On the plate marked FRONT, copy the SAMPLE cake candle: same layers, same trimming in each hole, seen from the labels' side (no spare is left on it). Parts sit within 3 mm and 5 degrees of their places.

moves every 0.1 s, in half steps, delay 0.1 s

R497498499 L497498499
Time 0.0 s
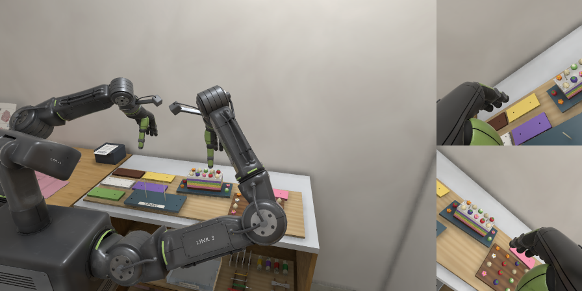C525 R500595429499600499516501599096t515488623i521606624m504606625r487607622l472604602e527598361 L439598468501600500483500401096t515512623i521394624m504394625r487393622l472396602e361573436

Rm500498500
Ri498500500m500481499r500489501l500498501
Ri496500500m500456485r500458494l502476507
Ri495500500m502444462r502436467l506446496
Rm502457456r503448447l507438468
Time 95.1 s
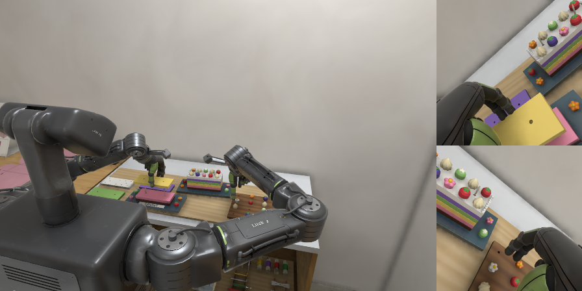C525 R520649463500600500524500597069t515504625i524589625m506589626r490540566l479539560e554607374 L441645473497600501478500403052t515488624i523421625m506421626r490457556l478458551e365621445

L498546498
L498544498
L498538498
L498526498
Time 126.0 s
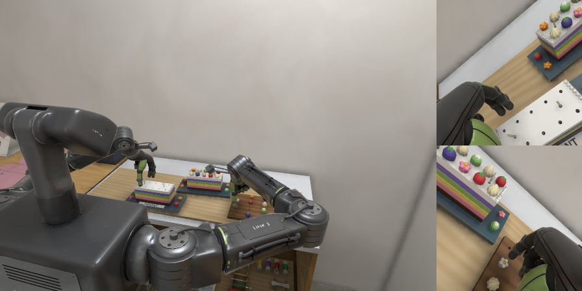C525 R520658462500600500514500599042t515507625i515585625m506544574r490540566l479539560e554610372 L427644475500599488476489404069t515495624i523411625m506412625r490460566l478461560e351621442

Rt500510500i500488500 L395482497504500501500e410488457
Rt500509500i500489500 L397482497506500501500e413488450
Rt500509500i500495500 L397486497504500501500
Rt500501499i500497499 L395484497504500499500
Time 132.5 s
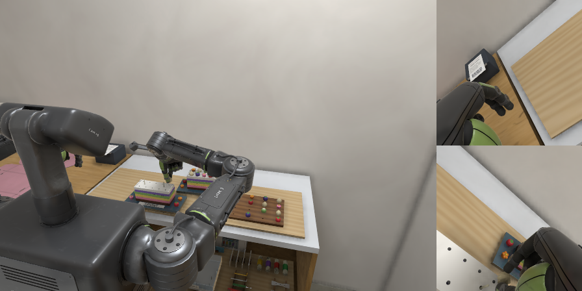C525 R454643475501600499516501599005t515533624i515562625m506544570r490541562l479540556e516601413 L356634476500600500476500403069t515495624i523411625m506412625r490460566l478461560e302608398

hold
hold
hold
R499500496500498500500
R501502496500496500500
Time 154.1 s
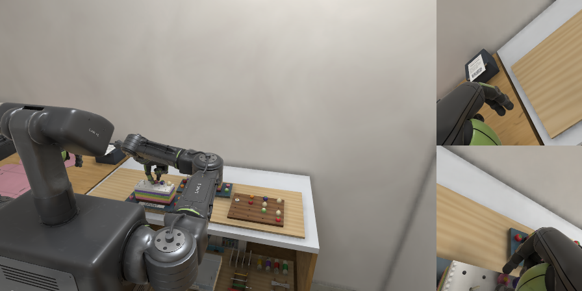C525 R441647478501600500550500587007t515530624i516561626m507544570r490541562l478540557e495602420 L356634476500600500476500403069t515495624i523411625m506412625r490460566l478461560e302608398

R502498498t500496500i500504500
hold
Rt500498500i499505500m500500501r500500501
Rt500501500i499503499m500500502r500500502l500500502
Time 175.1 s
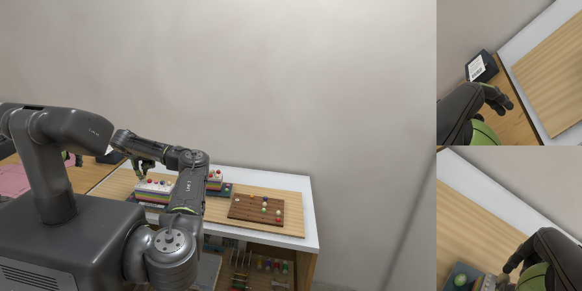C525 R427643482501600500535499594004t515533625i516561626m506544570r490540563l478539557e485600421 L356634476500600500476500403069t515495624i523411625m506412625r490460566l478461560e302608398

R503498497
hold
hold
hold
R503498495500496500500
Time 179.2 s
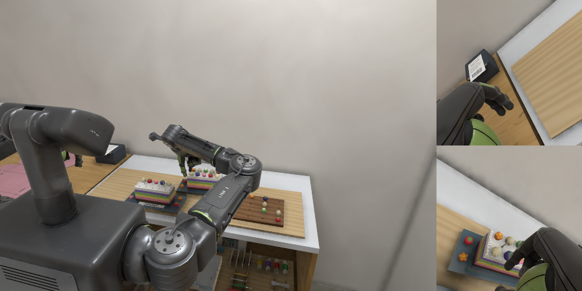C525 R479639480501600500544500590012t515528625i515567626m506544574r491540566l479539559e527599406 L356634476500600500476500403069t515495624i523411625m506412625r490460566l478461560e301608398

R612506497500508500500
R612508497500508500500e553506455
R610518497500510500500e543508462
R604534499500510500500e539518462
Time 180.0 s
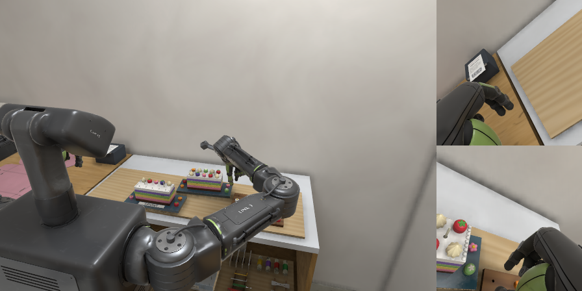C525 R522650479500600499555501584012t515528625i515567626m506544574r491540566l479539559e544606391 L356635476500600500476500403069t515495624i523411625m506412625r490460566l478461560e301609398

R571538498
R549524497500504500500
R526510498
R510502498
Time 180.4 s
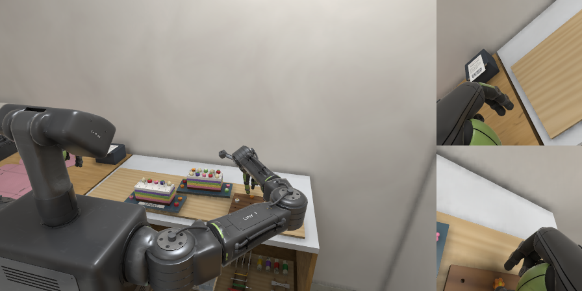C525 R538658479500600500558501581012t515528625i515567626m506544574r491540566l479539559e547610386 L356634476500600500476500403069t515495624i523411625m506412625r490460566l478461560e302609398

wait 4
R500498498
hold
hold
R500498498
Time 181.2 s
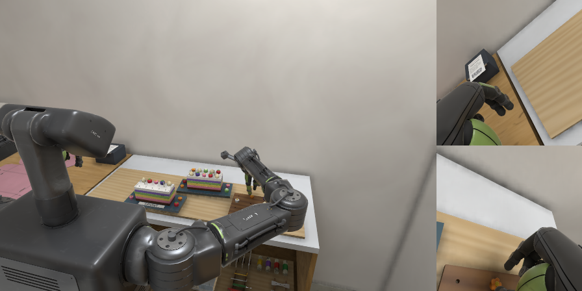C525 R539659479500600500558500581012t515528625i515567626m506544574r491540566l479539559e547610386 L356634476500600500476500403069t515495624i523411625m506412625r490460566l478461560e302609398

hold
R500500498
R499506496500502500500
R499514494
R499522494
R501524496
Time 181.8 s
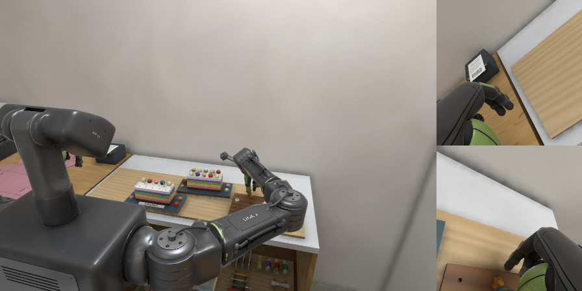C525 R538661479500600500559501581012t515528625i515567626m506544574r491540566l479539559e547611386 L356634476500600500476500403069t515495624i523411625m506412625r490460566l478461560e302609398

R502518498
R502510498
hold
hold
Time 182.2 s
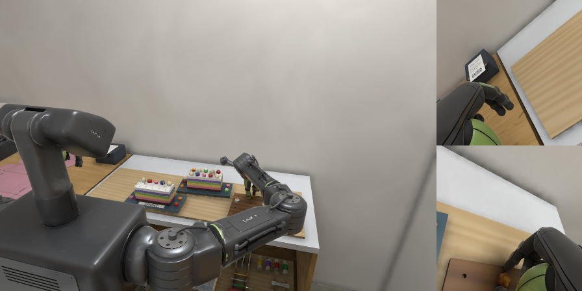C525 R539665478500600499559501581012t515528625i515567626m506544574r491540566l479539559e547613386 L356634476500600500476500403069t515495624i523411625m506412625r490460566l478461560e302609398

hold
Rt500506500i500493500
R502498500
Rt500506500i500492500e498494502
Rt500502499i500496499
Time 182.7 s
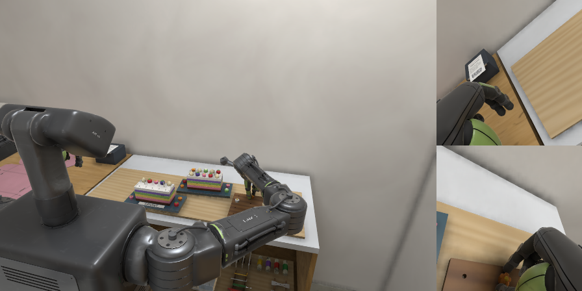C525 R539665479500600500559500581006t515532625i515562626m506544574r491540566l479539559e547612386 L356634476500600500476500403069t515495624i523411625m506412625r490460566l478461560e301609398

Rt501504498i501494498m500500499r499500499l500500499
Ri501495498m500500498r499501498l500500498
Rm500500497
Rt500504499m500500497r500501498l500500498
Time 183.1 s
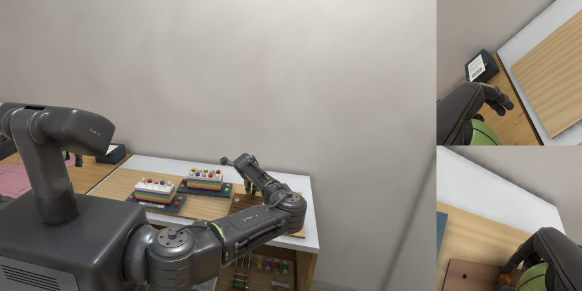C525 R539665479500600500559501581006t515531624i516560626m506544573r490540564l479540558e547612386 L356634476500600500476500403069t515495624i523411625m506412625r490460566l478461560e301608398

hold
hold
R502488498
R500478498
R497470497
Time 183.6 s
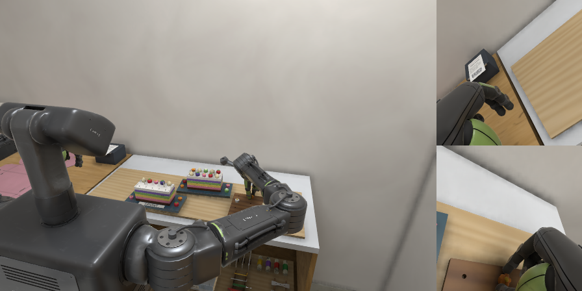C525 R539664479500600499559501581006t515531624i516560626m506544570r490541563l478540557e547612386 L356634476500600500476500403069t515495624i523411625m506412625r490460566l478461560e301608398

R488468494
R463468492
R434472488
R414476485e485488522
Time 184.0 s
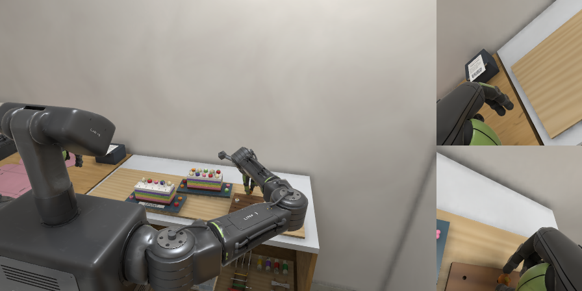C525 R535658478500600500559500581006t515531624i516560626m506544570r490541563l478540557e547610386 L356634476500600500476500403069t515495624i523411625m506412625r490460566l478461560e301608398

R404478483e480488527
R401478481e475490532
R399478482e470490538
R399478482e464486539
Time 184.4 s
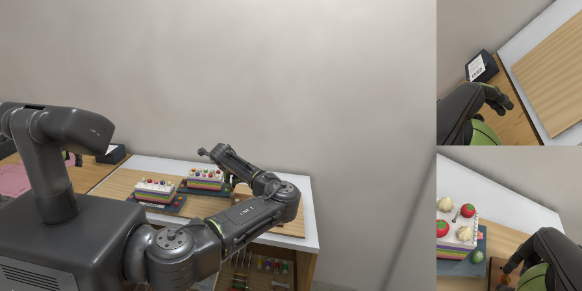C525 R515654475500600500559500581006t515531624i516560626m506544570r490541563l478540557e543607391 L356634476500600500476500403069t515495624i523411625m506412625r490460566l478461560e301608398

R401478481
R401480481
R401478481
R401478481
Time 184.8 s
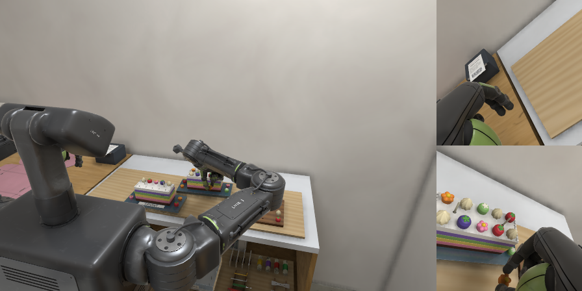C525 R490649472500600500559500581006t515531624i516560626m506544570r490541563l478540557e531605403 L356634476500600500476500403069t515495624i523411625m506412625r490460566l478461560e301609398

R401478481500498502500e443486540
R403478481e437484539
R405480481e429486539
R410484482e428490535
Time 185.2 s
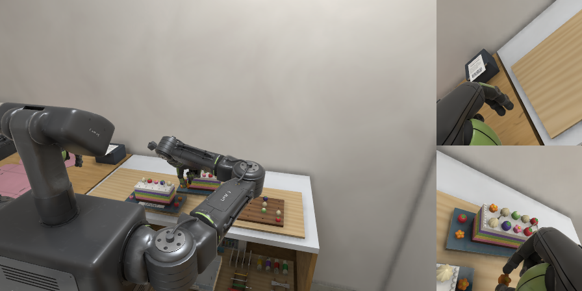C525 R468644469500600500558500581006t515531624i516560626m506544570r490541563l478540557e518602412 L356634476500600500476500403069t515495624i523411625m506412625r490460566l478461560e301608398

R423488485e436482527
R446496488e453478517
R470502493e469482509
R487502495e486492503
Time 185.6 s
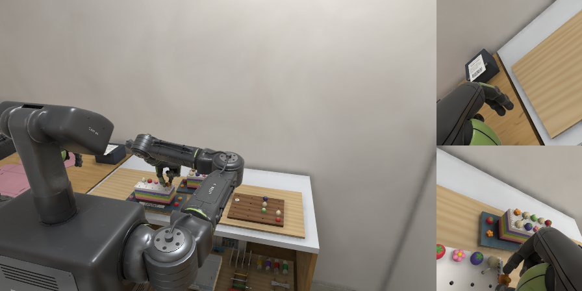C525 R453643466500600500559500581006t515531624i516560626m506544570r490541563l478540557e508598416 L356634476500600500476500403069t515495624i523411625m506412625r490460566l478461560e301608398

hold
hold
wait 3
R503500497
R503502497500498500500
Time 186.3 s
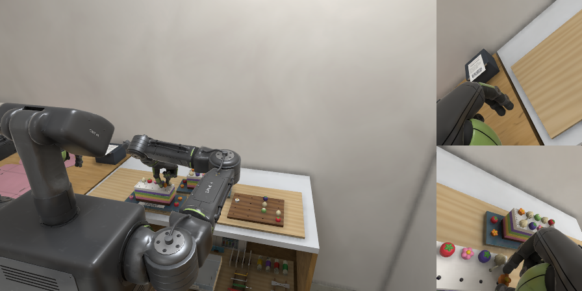C525 R452643466500600500559500581006t515531624i516560626m506544570r490541563l478540557e507597416 L356634476500600500476500403069t515495624i523411625m506412625r490460566l478461560e302609398

R503504497
R502506498
R502508498
R502506498
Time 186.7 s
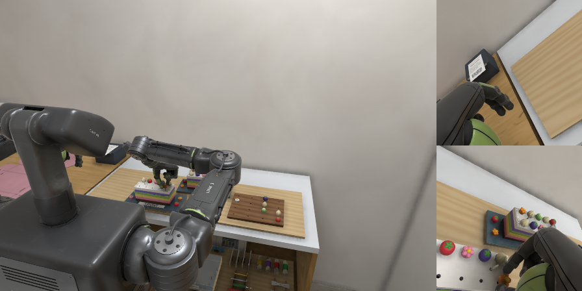C525 R452644466500600500558500582006t515531624i516560626m506544570r490541563l478540557e508598416 L356634476500600500476500403069t515495624i523411625m506412625r490460566l478461560e302609398

R502506498
R502506498
R502504498
R502502498t501503499i500498499r500500499
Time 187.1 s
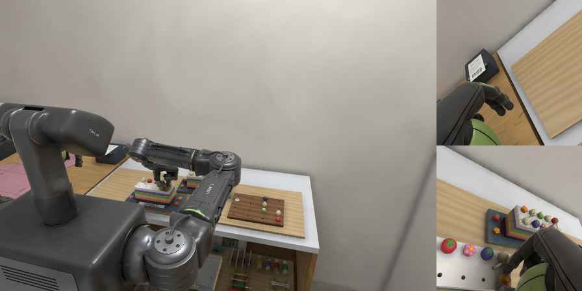C525 R452646466500600500558500582006t515531624i516560626m506544570r490541563l478540557e508599416 L356634476500600500476500403069t515495624i523411625m506412625r490460566l478461560e302609398

R502502498t500501500i500499500
Rt500499500i500501500r500500501
Rt500497500i500503500r500500501
Rt500496500i500504500
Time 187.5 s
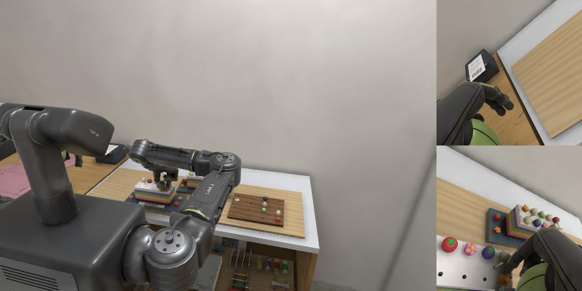C525 R452647466500600500558500582007t515530624i516561626m506544570r490541562l478540556e508600416 L356634476500600500476500403069t515495624i523411625m506412625r490460566l478461560e302609398

hold
Rt500499500i499504500m500500501r500500501l500500501
Ri499502500m500500502r500500502l500500502
hold
